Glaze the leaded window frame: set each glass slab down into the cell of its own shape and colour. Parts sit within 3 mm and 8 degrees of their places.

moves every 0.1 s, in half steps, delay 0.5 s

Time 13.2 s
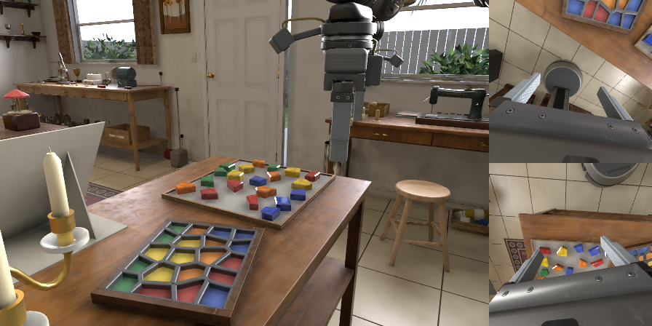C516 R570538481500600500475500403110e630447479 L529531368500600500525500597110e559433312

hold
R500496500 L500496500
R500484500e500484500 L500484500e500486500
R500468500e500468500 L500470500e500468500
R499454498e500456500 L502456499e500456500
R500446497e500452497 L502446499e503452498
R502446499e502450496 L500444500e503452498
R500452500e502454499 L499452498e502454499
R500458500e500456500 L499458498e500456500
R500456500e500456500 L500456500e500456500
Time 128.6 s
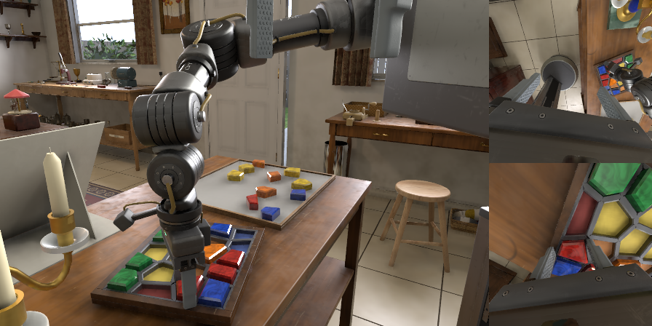C516 R470595375500600500461500592061e479496427 L510500323500600500435500576110e549404277

R508476535500518500500
R512484565500528500500
R516486590500534500500e497488592
R521490612500538500500e503490608
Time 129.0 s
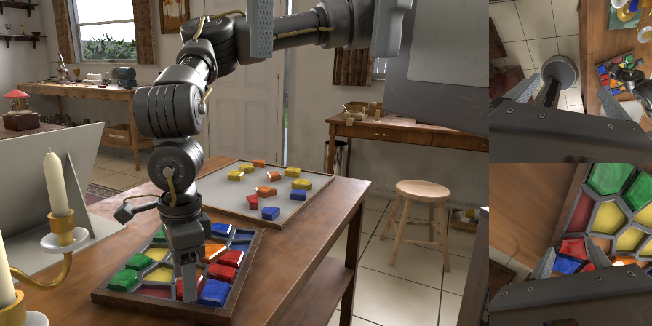C516 R471591375500600500461500592061e479494428 L510500323500600500435500576110e549404277

R525494624500538497500e512496619
R528498629500538497500e522500629
R526500631500538500500e532500631
R526500631500538500500e541498627
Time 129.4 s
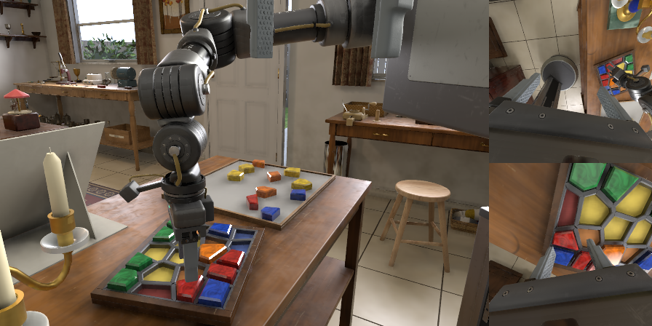C516 R472585381499600500471500596061e478491436 L510500323500600500435500576110e549404277

R526502631502538499500e549496625
R526500631502538499500e558494620
R526500631502538499500e568492620
R526500631500538500500e579488616
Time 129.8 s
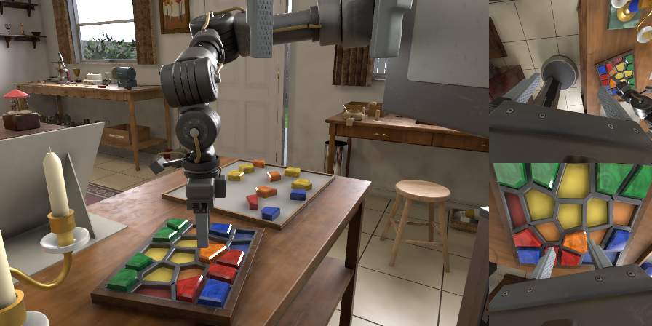C516 R477584405500600500497500600061e480489460 L510500323500600500435500576110e549404277

R526500631500538500500
R526500631500538500500
R527500632502538499500
R525500629500538500500
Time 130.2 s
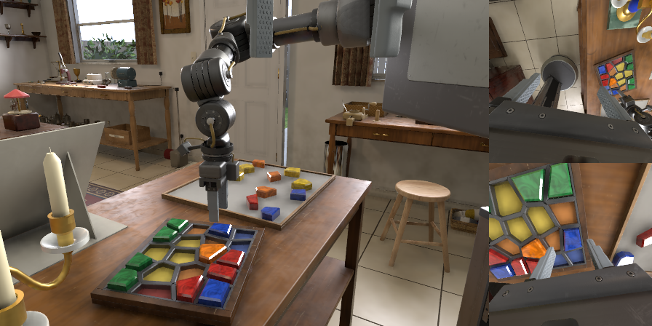C516 R482584435500600500528500596061e493488492 L510500323500600500435500576110e549404277

R525500629500538500500
R525500629500538500500
R526498631502538499500
R524500632503538500500
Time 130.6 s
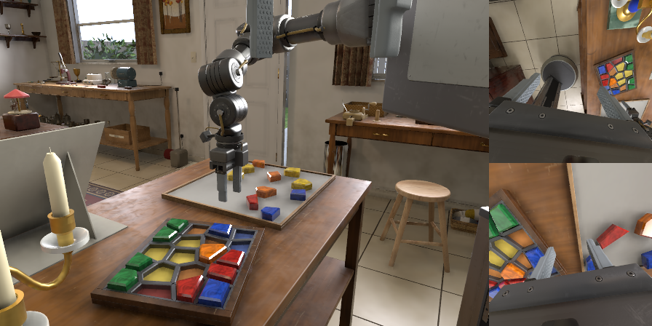C516 R487584458500600500549500587061e507487508 L510500323500600500435500576110e549404277

R525500629501538502500
R525500629500538500500
R526500631500538500500
R526502631500538500500
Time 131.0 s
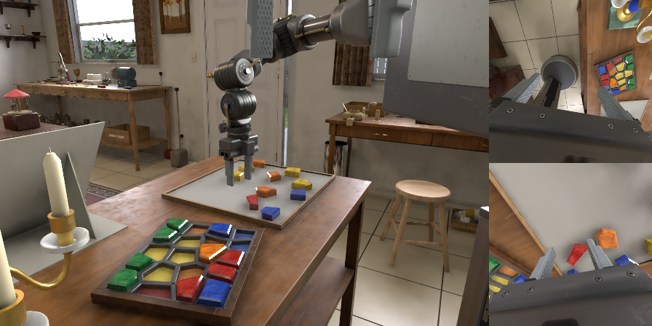C516 R492584485500600499570500571061e528485523 L510500323500600500435500576110e549404277

R526502628503538500500
R525502629503538500500
R524502628500538500500
R525504626500538500500
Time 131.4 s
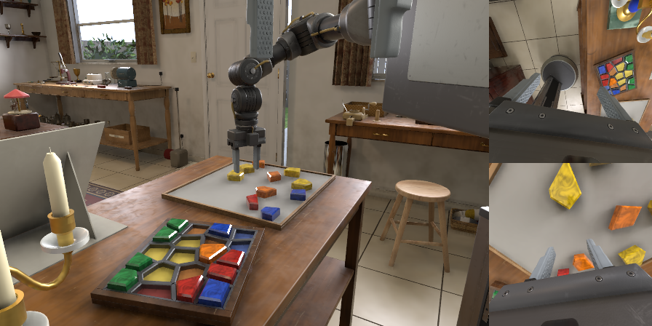C516 R498584515500600499589500546061e548482531 L510500323500600500435500576110e549404277

R523506618503536500500
R518506596503532500500
R513504570500526500500
R506502539500514500500
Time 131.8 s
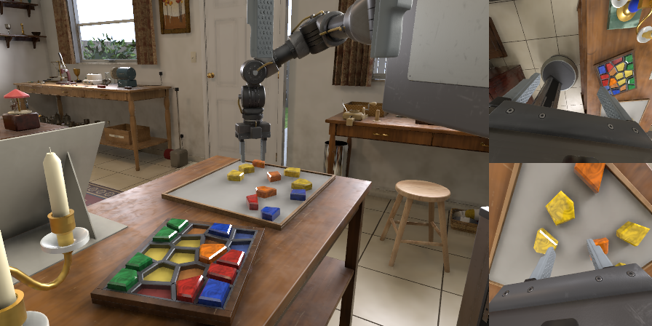C516 R503585541500600500598500521061e553481532 L510500323500600500435500576110e549404277

hold
R500500500
hold
hold
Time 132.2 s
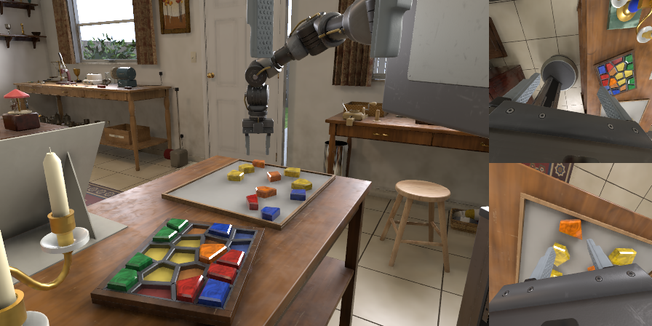C516 R507586561500600500600500500061e550483531 L510500323500600500435500576110e549404277

hold
R499516498500502500500
R499532498
R499540498503502500500
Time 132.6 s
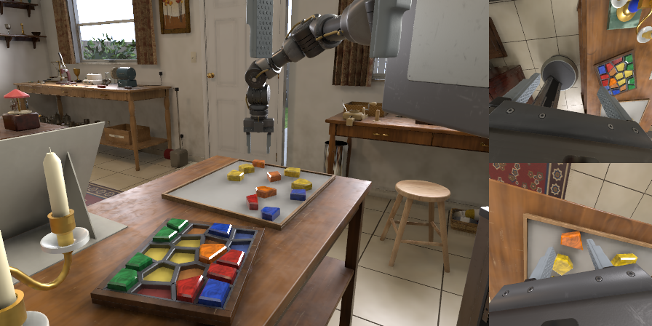C516 R508586566500600500600500493061e548484531 L510500323500600500435500576110e549404277

R500536500
R500528500500500500500
R503518500
R500510500
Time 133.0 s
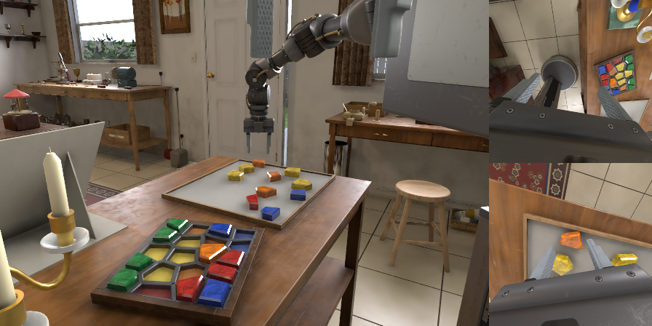C516 R508588566500600499600500493061e546485530 L510500323500600500435500576110e549404277

hold
hold
hold
R502498499500500500460
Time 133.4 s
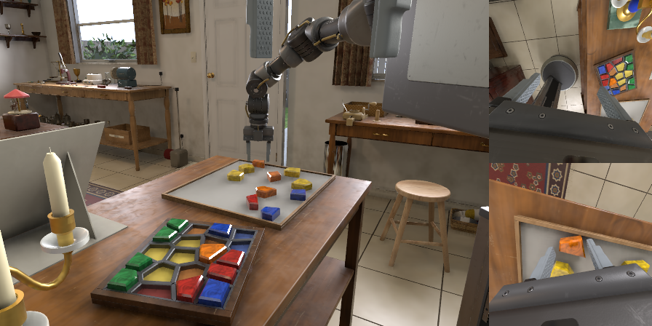C516 R508594566500600500600500492061e544487529 L510500323500600500435500576110e549404277

R502498499500500500460
R500498500500500500460
R500500500500500500460
R500500500500500500460
R500500500500500500490
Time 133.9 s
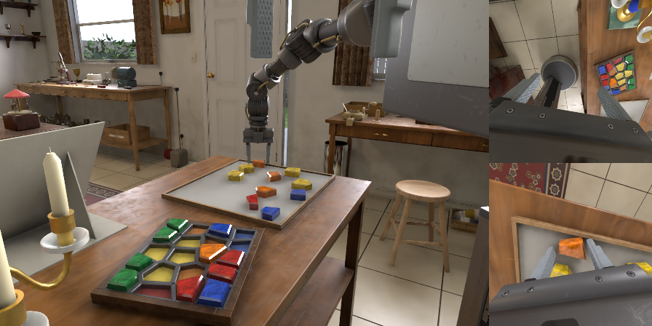C516 R508596566500600500600500492061e543488529 L510500323500600500435500576110e549404277

R500494500500500500490
R500482500501500502490
R500468500
R502456499
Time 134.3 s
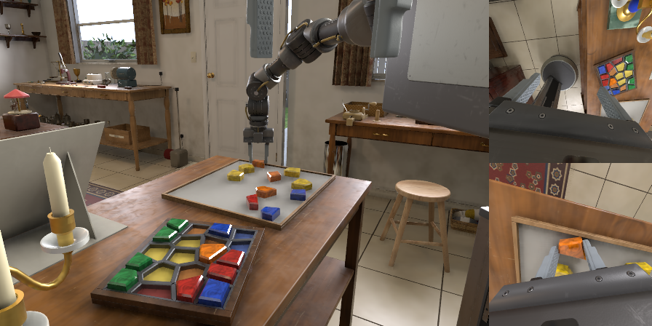C516 R508596566500600500600500492047e543488529 L510500323500600500435500576110e549404277

R500452490500490500500
R495460475499474498500
R491470451499454498500
R486474426500438500500
R482478401500428500500
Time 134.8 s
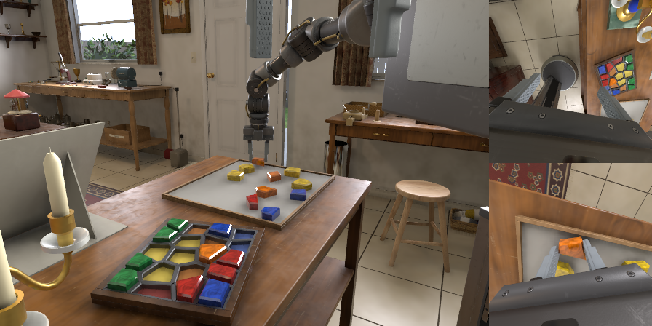C516 R508593566500600501600500492047e545486530 L510500323500600500435500576110e549404277

R478486384500424500500
R476492372497422500500
R475498371497424500500
R475500371499424498500
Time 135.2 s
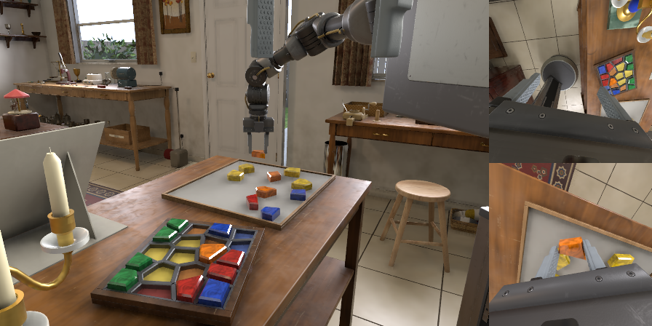C516 R507585561500600500600500509047e551482532 L510500323500600500435500576110e549404277

R477500372500424500500
R477498372498424501500
R478500371499424498500
R477500370499424498500
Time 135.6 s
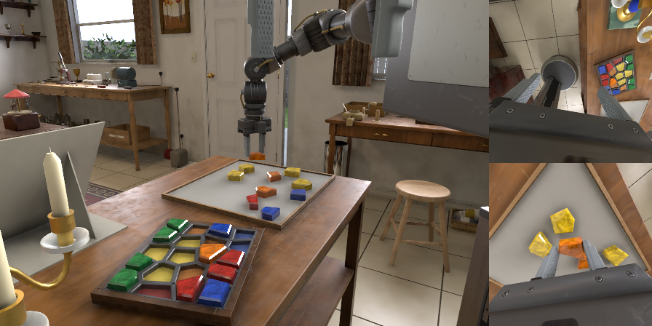C516 R502581536499600500578500563047e554480532 L510500323500600500435500576110e549404277

R476500372499424498500e416516470
R477500372500424500500
R474498372500422500500
R478502371499424498500
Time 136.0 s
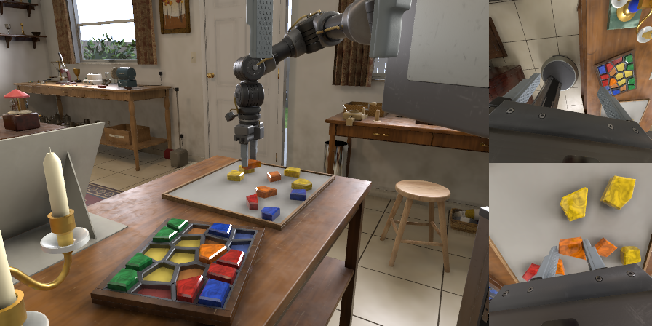C516 R497581510499600500534500594047e545483530 L510500323500600500435500576110e549404277

R477502370499424498500
R478502371500424500500
R476502372498424501500e401510413
R478504371497424500500e401498400
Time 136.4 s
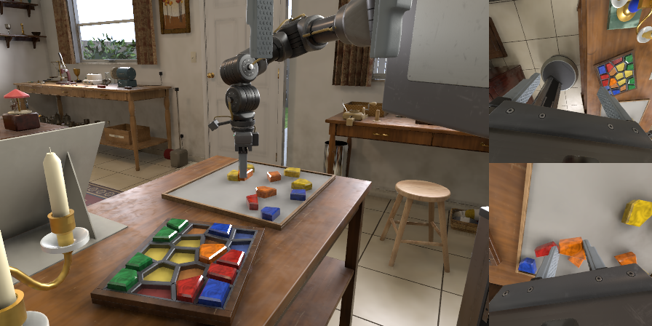C516 R493581487499600500488500599047e532485525 L510500323500600500435500576110e549404277

R478506374500424500500e406498391
R476510375500424500500e417506385
R477514380500424500500e432512390
R481514394497432500500e449512402
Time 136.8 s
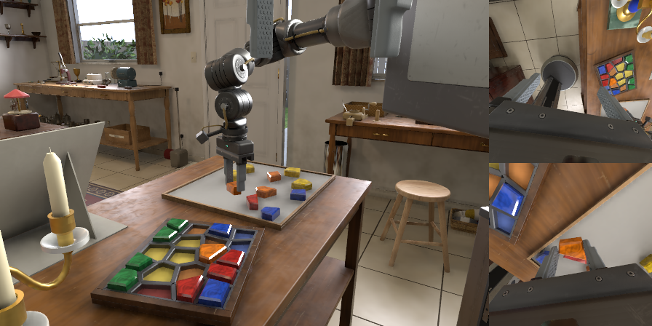C516 R488582458500600500433500574047e507491507 L510500323500600500435500576110e549404277

R487516418498442501500
R491512448498460501500
R495506475500480500500
hold
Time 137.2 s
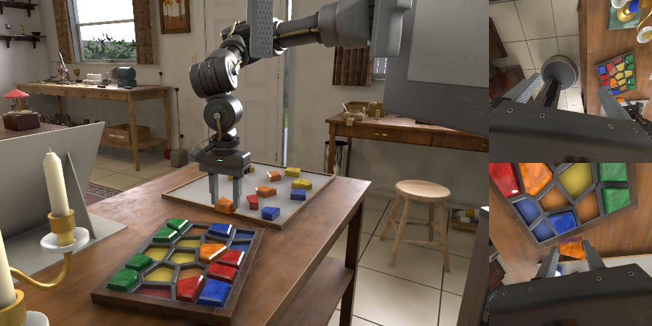C516 R484584435500600500406500535047e493491490 L510500323500600500435500576110e549404277

hold
hold
R500514503501502502500
R500528503
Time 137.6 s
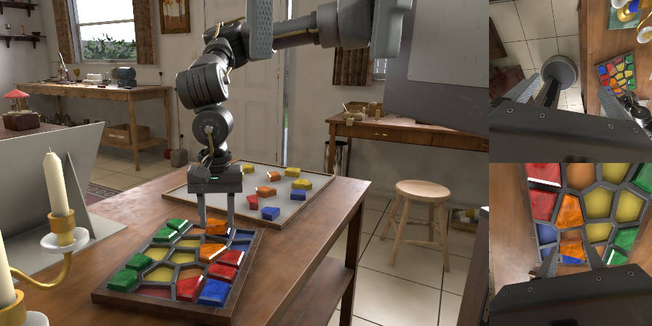C516 R481587418500600500400500494047e485493473 L510500323500600500435500576110e549404277

R501530502
R500520500
R500516500
R500516500
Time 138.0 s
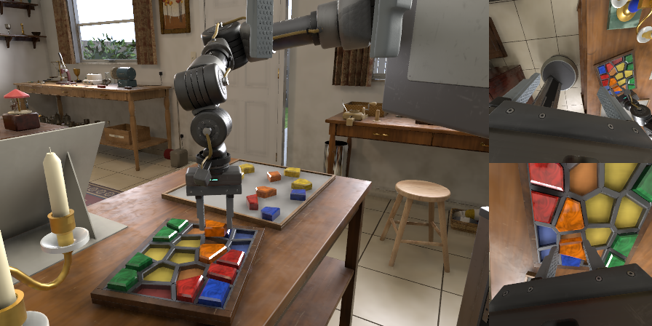C516 R480587417501600500400501492047e484493472 L510500323500600500435500576110e549404277

R501514502
R500508500
R500504500
hold
